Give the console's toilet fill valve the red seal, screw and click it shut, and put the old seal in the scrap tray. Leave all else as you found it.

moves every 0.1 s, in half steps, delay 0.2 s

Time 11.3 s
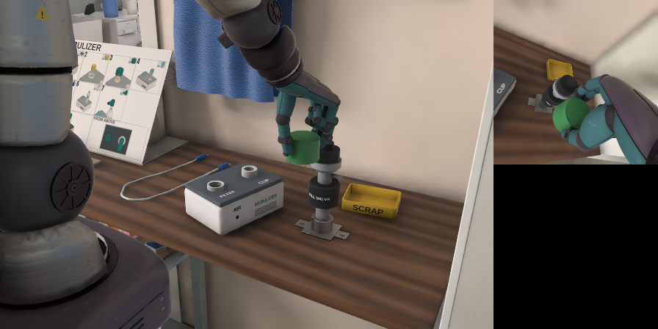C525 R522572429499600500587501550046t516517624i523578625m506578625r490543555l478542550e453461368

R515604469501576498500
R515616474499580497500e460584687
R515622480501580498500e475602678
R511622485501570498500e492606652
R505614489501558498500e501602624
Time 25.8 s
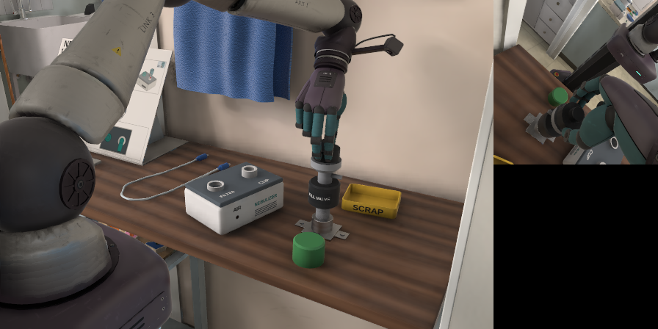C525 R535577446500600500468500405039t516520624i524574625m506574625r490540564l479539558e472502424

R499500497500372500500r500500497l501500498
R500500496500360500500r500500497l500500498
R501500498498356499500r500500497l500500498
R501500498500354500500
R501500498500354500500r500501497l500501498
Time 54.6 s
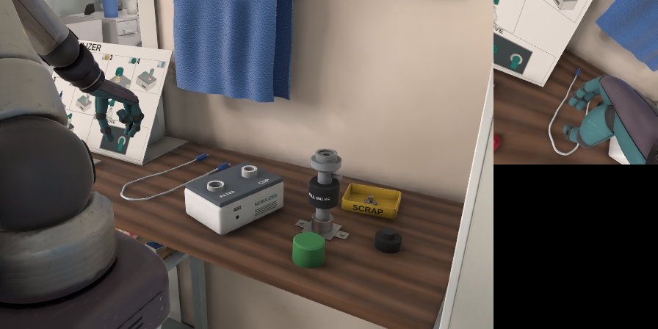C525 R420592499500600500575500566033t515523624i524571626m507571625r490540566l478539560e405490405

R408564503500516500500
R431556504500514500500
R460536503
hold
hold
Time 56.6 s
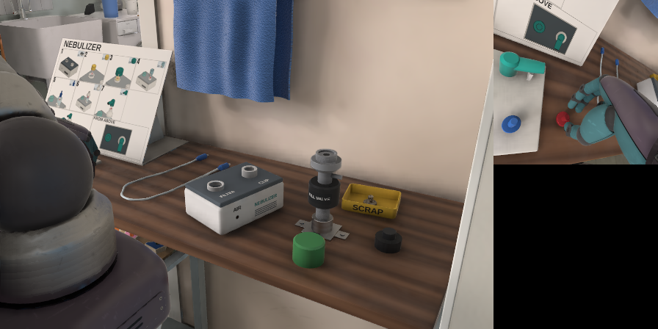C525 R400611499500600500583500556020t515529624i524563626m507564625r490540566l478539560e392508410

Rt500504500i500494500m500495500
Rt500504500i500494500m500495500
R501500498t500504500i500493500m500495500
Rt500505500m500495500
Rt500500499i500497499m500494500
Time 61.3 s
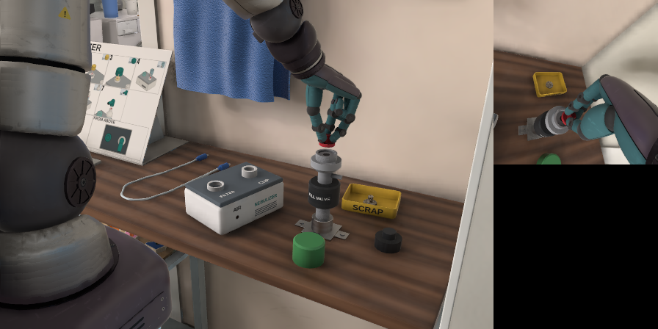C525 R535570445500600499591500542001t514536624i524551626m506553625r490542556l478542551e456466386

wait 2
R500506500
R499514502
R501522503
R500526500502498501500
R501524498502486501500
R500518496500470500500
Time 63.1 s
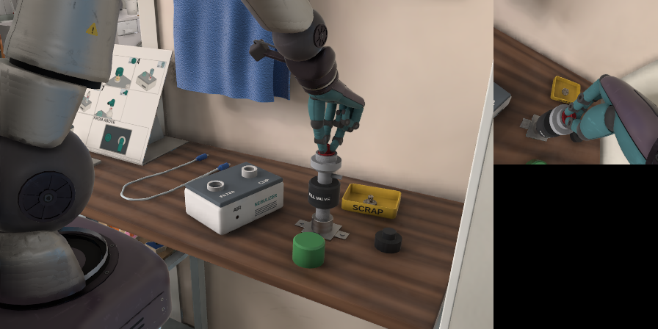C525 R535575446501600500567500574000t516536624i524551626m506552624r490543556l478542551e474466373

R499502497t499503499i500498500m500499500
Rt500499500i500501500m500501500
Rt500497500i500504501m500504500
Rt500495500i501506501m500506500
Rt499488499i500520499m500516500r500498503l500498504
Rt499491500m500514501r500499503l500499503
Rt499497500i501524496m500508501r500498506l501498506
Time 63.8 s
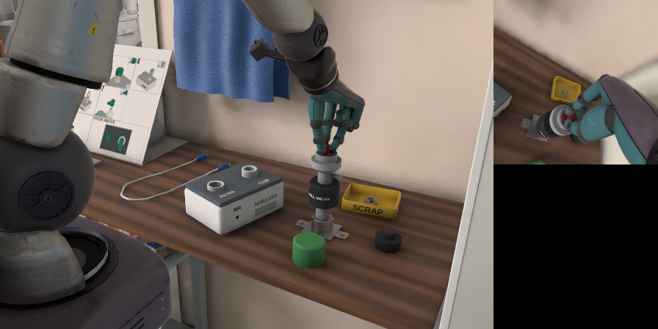C525 R535575446501600500567500575019t516527624i524558626m506563624r490542558l478540553e474466373

Ri499508499
R501484498500498500500t500492500i499508500m501510500l500500503
R502458496500496500500t500479500i499515502m501521500r500500502l500500502
R515458491502490501500t500481500r500500502
R537486478502484501500r500500502
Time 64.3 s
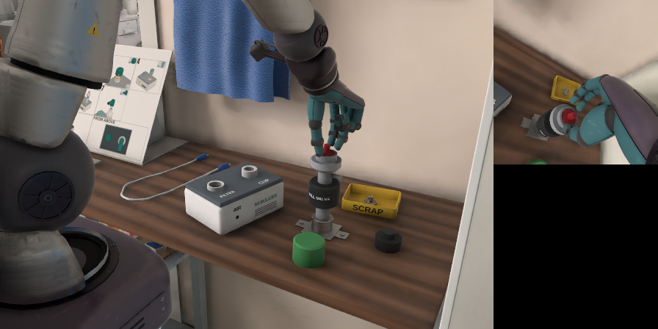C525 R535574446500600500566500575047t515517625i523579625m506578625r490541563l478539558e474466372

R559532468499476502500r500500502l501500501
R572570462500470500500
R575592459500464500500
R575602459502462501500
R572606460502462501500
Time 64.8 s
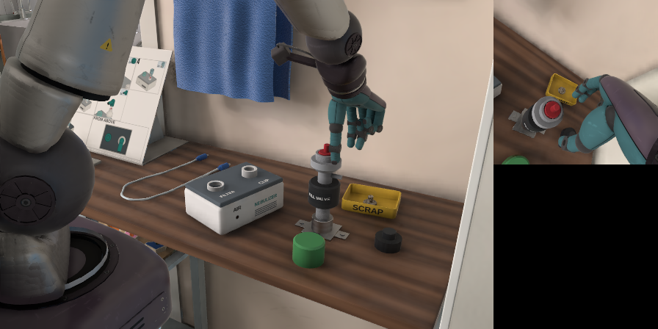C525 R546580440500600499552501585068t515505624i523589626m507588625r490541565l479539559e491472363

R570606462503464499500
R564598466503470499500
R551580471501476498500
R534556479
R518530488500492500500
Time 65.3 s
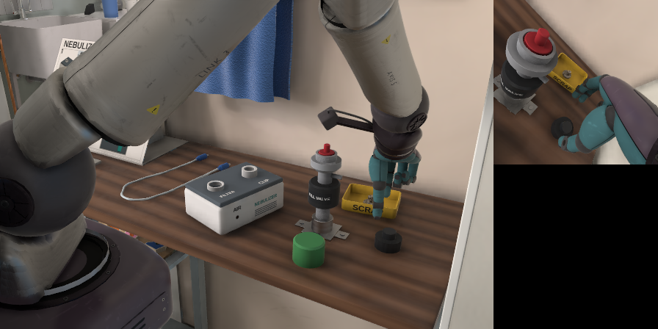C525 R560601433500600500530500595068t515505624i523589626m507588625r490541566l479539559e516493350

hold
hold
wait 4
R496498500
hold
hold
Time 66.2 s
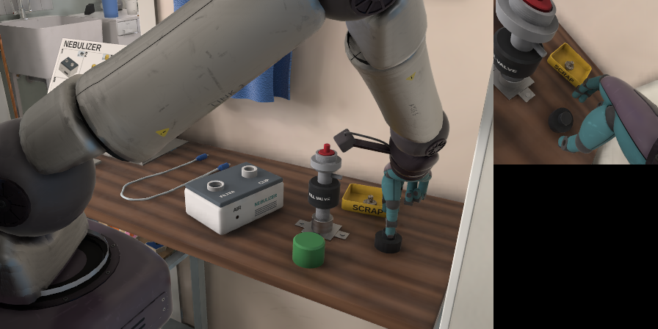C525 R563605432500600500527500596068t515505624i523589626m507588625r490541566l479539559e519498348

hold
R500518500t500505500i500496500m500495500
R501538498
R501552498t500505500m500495500
R501550498t500504500i500496500m500495500
R501538498t500504500i501496500m500495500
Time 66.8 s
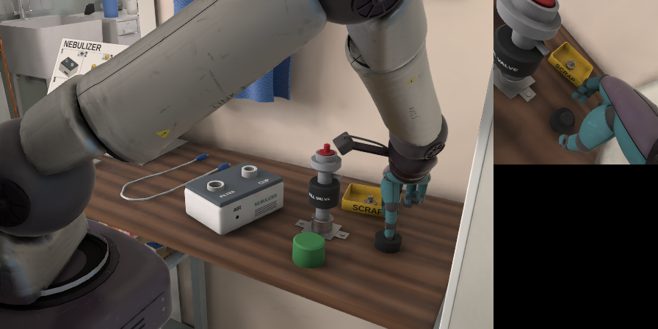C525 R563608432500600500527500596061t515509624i523585626m507584625r490541566l479539559e521501348

R498526499t500504500i501496500m500495500
R498514499t500504500i500495500m500495500
Rt500504500i500495500m500495500
Rt500504500i500495500m500495500
Rt500504500i500494500m500495500
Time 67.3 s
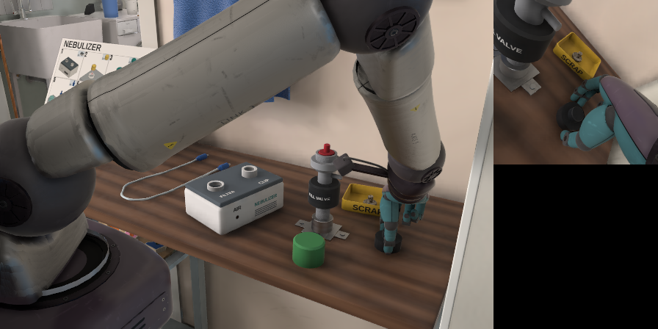C525 R563615432500600500527500596048t515515624i524579626m507577625r490541566l479539559e524505349

Rt500499500i500494500m499500500
Ri500494500
Rt500509499i499496499m500496499
Rt502528494i499490497m500487496r500500498l500500498
Rt504542486i498483494m500481493r500500497
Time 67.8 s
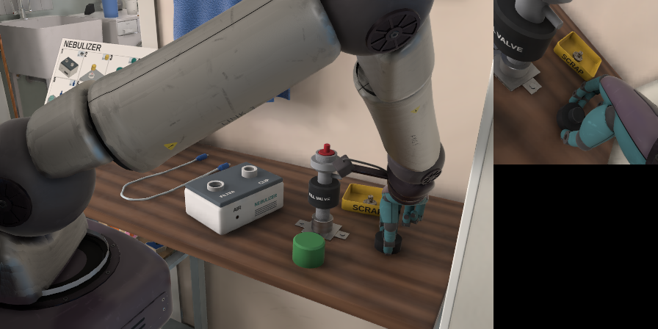C525 R563615432500600500527500596043t515514625i524572626m506574625r490541566l479539559e524505349

Rt505543484i498479494m499480492l501500497
R498482499t504543484i497477494m499478492r500500497
R498452499i497476493r500500497l501501497
R496416500
R492386503i497477493r500500497l500500498
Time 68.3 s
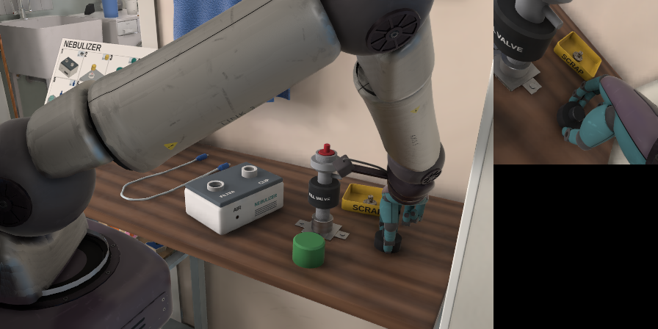C525 R563614432500600500527500596038t515519624i524572625m506572625r490541562l479539556e523503349

R485368505t505543483l500500498
R477362510r500501497l500500498e437422491
R466366514500496500500
R457372521500486500500l500501498
R452390522500462500500r499501499
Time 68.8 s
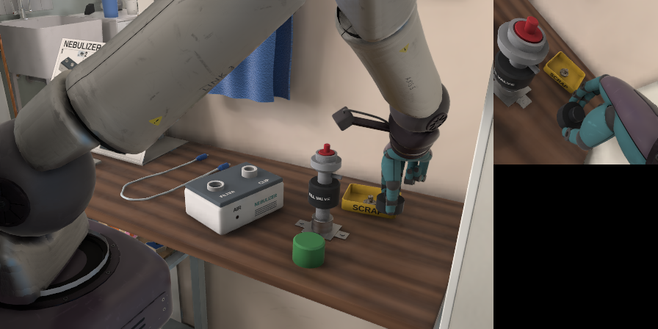C525 R561591433500600500527500596038t515519624i524572625m506572625r491541558l479540553e511488347

R452416522500430500500
R458438519500404500500
R463454517499388502500
R463462515501384503500
R463470517501382503500
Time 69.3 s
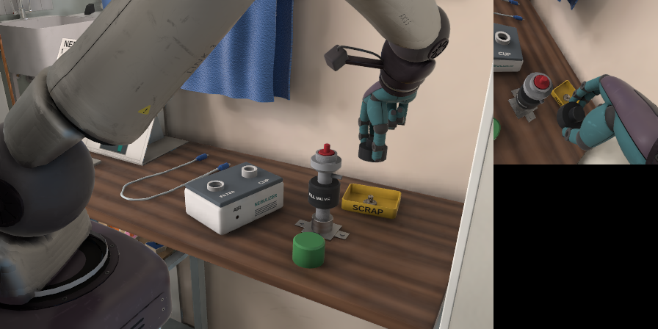C525 R552571438501600499487501599038t515519624i524572625m506572625r490542557l479541551e513490343

R461476516502382501500
R458480519500380500500
R456486519500380500500
R454490522499382502500
R454502522499382502500
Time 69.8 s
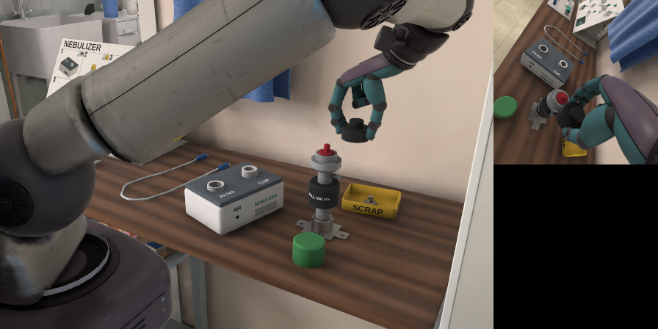C525 R544565441501600500418500557038t515519624i524572625m506572625r490542557l479541551e523503357

R454518522497382501500
R461536516498396499500
R474550511498424499500e502542568
R485548505500454500500e506534539
hold
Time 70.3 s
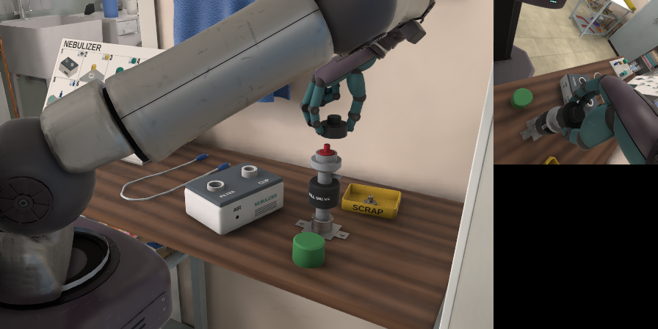C525 R536568446500600500402500481038t515519624i524572625m506572625r490542557l479541551e524511377

R496514498
hold
Rt506542483m499478491r500501499l500501500
hold
hold
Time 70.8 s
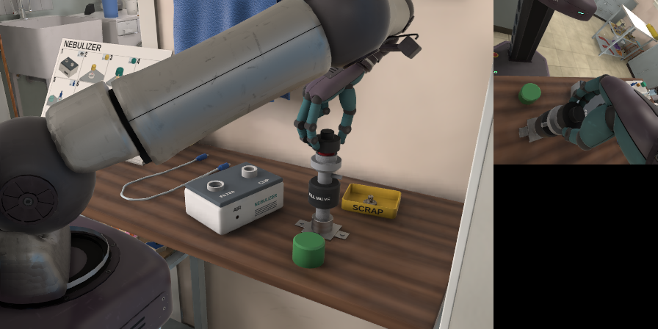C525 R535573446500600500406500467038t515519624i524572625m506572625r490542557l479541551e524514378

hold
R501502498
R501508498
R501512498
R498514499
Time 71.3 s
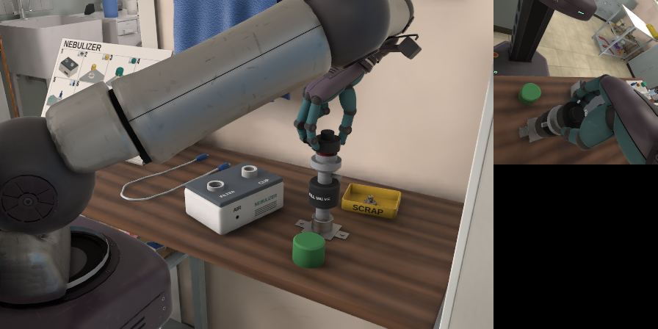C525 R535574446500600500406500467037t517519624i524572625m505571625r490543556l478542551e525514379

R498514499
R498512499t503542484
R499508497
hold
hold
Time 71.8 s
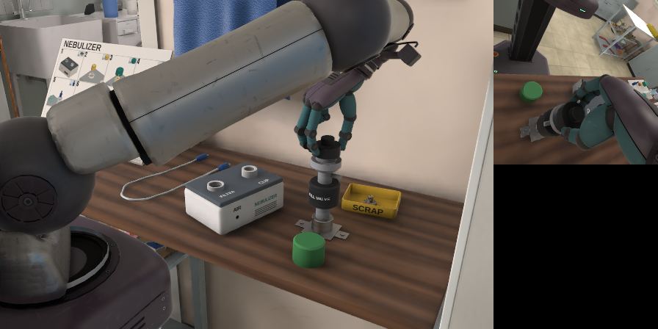C525 R535576446500600500406500467037t517519624i524573625m505571625r490543556l478542551e525515379

hold
R500500500500526500500
R500500500500556500500t502542484
R499500497500594500500
R499500497500620500500
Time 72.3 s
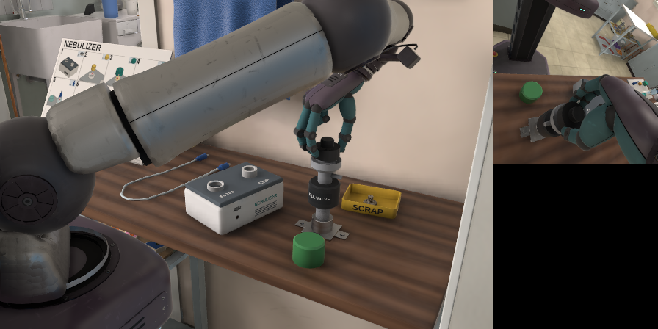C525 R535577446500600500404500473037t517519624i524573625m505571625r490543556l478542551e526515376

R501500498500636500500e492444378
R500500500500644500500
R500498500500646500500
R498498499500648500500
R498500499501646498500
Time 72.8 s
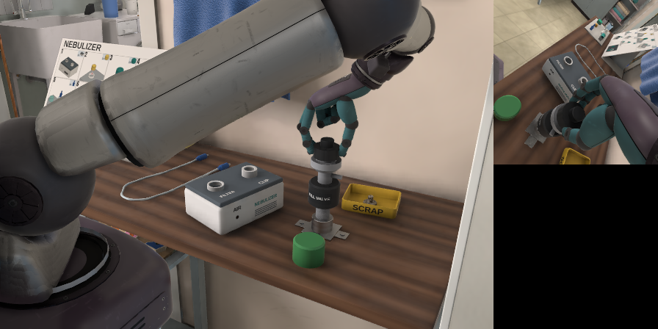C525 R535577446500600499417500556037t516519624i524572625m505571625r490543556l478542551e523503354

R499500497501644498500
R499500497501636498500
R497502497501628498500
R499500497501612498500
R499500497501592498500e377430594
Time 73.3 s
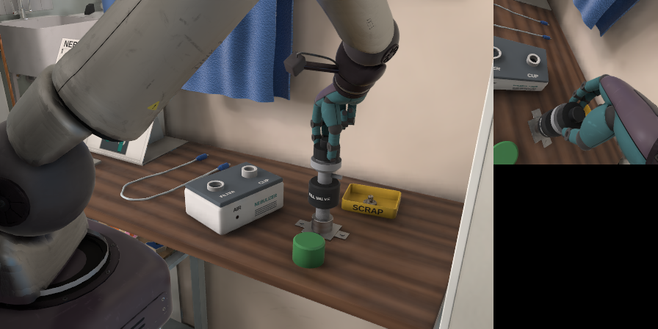C525 R535577446499600499504501600037t515519624i524572625m505571625r490543556l478542551e501478352

R499500497501574498500
R499500497498566499500e404468586
R498500499498562499500
R496500498498562499500e409486586
R496500498498562499500
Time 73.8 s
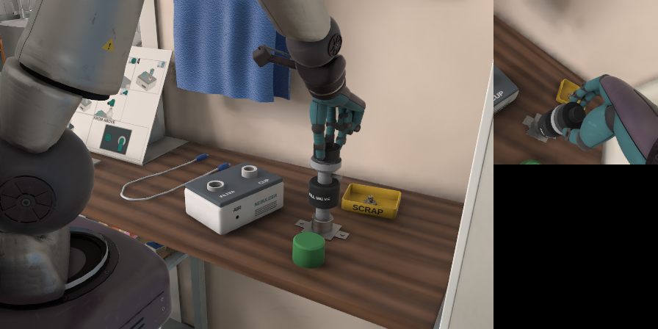C525 R535577446499600500565500576037t514519624i524572625m505571625r490543556l478542551e479467371

R496500498498564499500e418502579
R498500499498564499500
R499500497498572499500
R499500497496594498500
R498498499496616498500
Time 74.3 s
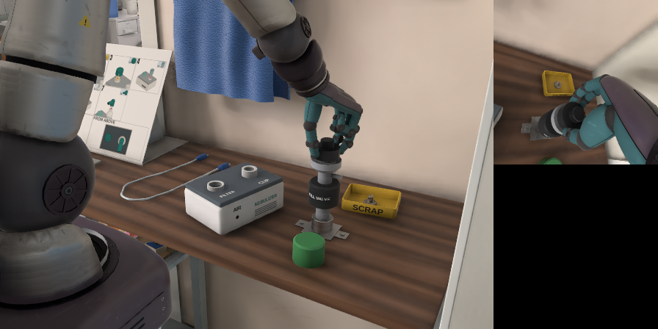C525 R535577446499600501590500544037t514519624i524572625m505571625r490543556l478542551e463467386

R498498499496634498500
R498498499496642498500
R498498499498644499500
R498498499497646501500e524582599
R496498498497646501500
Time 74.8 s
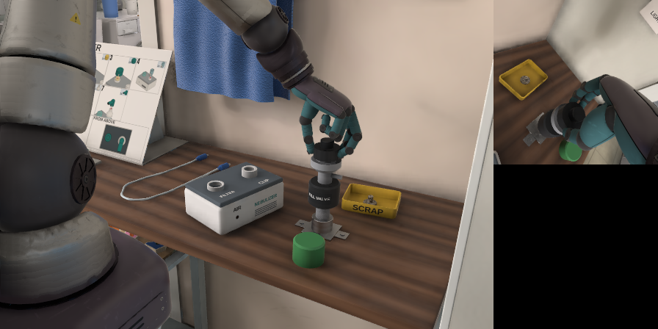C525 R535577446500600501592500461037t514519624i524572625m505571625r490543556l478542551e453477407

R498498499499646502500
R497498501499644502500
R497498501499638502500
R497498501498620504500
R497498501498594504500
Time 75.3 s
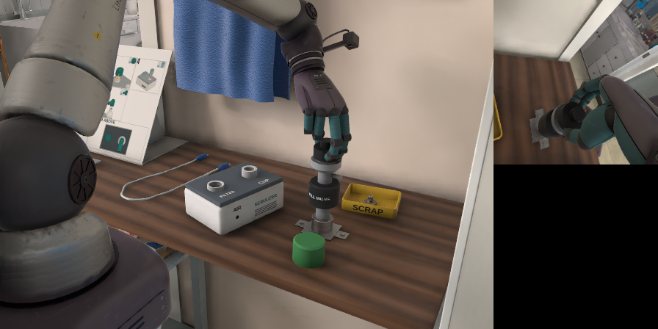C525 R535577446501600501513500401037t513519624i524572625m505571625r490543556l478542551e465495422

R497498501501558503500
hold
hold
hold
hold
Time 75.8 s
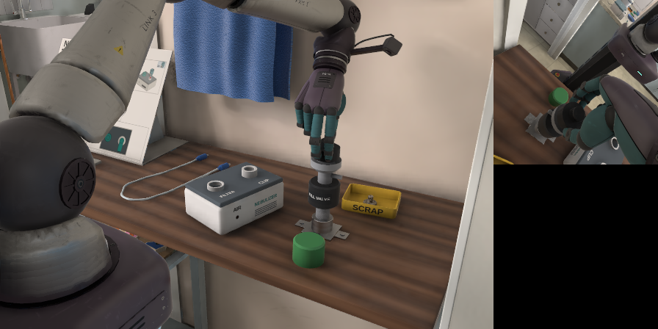C525 R535577446501600500461500408037t513519624i524572625m505571625r490543556l478542551e474501423

R498496499t504529492i498484496m501486495
Rt501507499i499496499m500496499
Rt500499500i500502500m500501500
R500496500500496500500t500497500i500503500m499503500
R498496499500474500500t500493499i500506500m500506500r500500501l500500501
R498496499500444500500t500491500i500510500m501510500r500498504l501498503
R498498499500408500500t501495500i500507500m501507500r500499503l501497504
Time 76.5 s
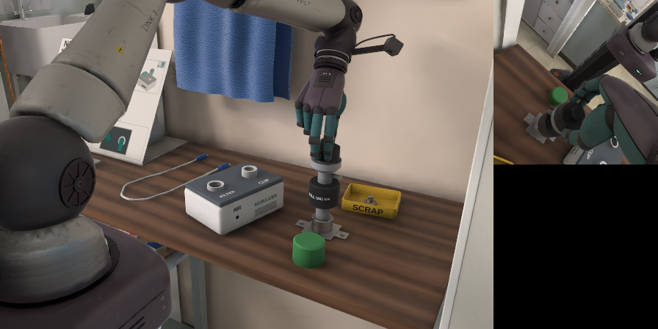C525 R535577446500600500463500407044t514516624i524575626m505575625r490543556l478542551e473500423

R498498499500382500500t501500500i500502500m501502500r500498506l501498505
R499498497500364500500i500498500r500500504l500499504e422424457
R499498497498356499500t501502500r500500504l500500503
R499498497498354499500r500500502
R498498499498354499500t500501500r500500502l501500502
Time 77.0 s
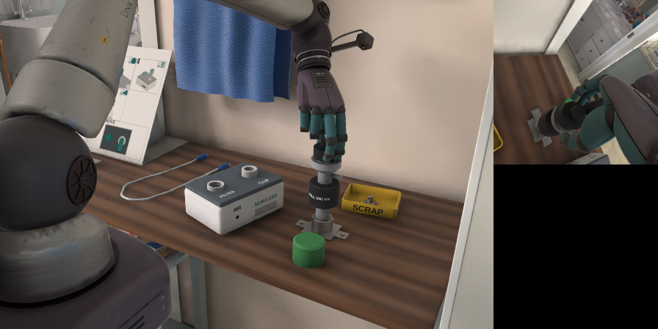C525 R535577446500600501532501405055t515511624i524582626m506581625r490541563l478539557e459488417

R498500499500354500500
R498500499500354500500r500499501
R498500499500358500500r500499501
R496500498500364500500
R497498497503382499500
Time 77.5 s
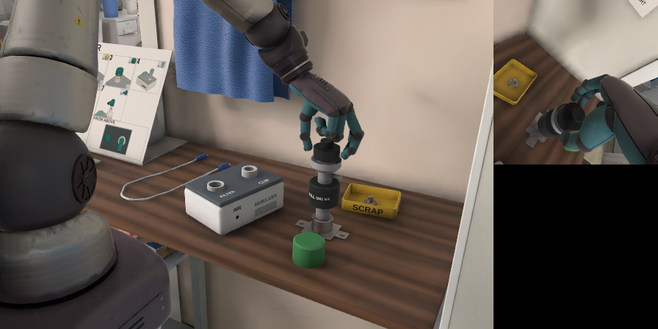C525 R535577446499600499599501489054t515512624i524581626m506581625r490540565l479539559e454472399

R499496497503406499500
R502496496503424499500
R501496498503434499500e567490430
R502498496503436499500
R501496498503438499500e581502423
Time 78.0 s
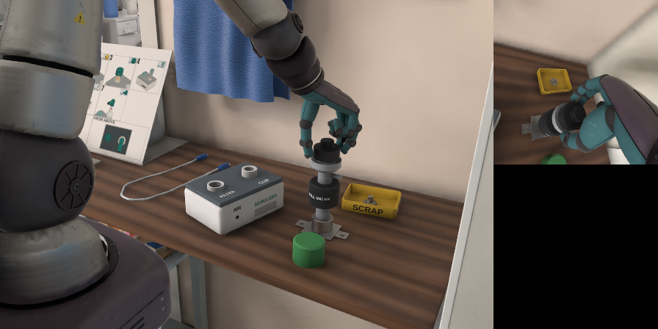C525 R534577446499600499586501551054t515512624i524581626m506581625r490540566l479539559e467466382

R502498496500438500500
R501496498502438501500e589518420
R501496498502438501500
R500496500502428501500
R500498500502412501500e617560405
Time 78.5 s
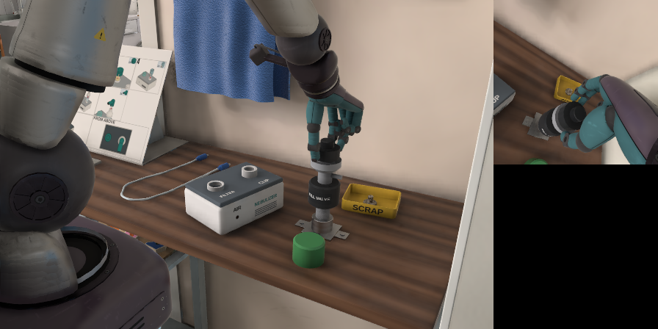C525 R535577446500600499556501583054t515512624i524581626m506581625r490540566l479539559e484468366

R503496499502396501500
R501494498504378502500e627598427
R502494496504366502500
R501496498502358501500
R502500496502356501500
